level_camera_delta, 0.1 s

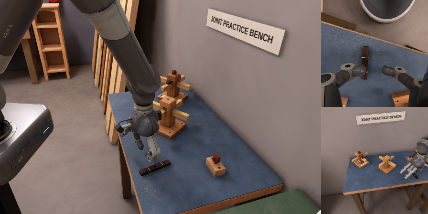R -46 561 653, 0 100 1, -53 0 85, 33, tips 0 -30 157, 30 125 157, 0 26 160, -30 125 157. Camera 631, 1 50 87, 100 -2 0

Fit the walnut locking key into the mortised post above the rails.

R496512483500503500494t500500501i500498502m500495497r500498502
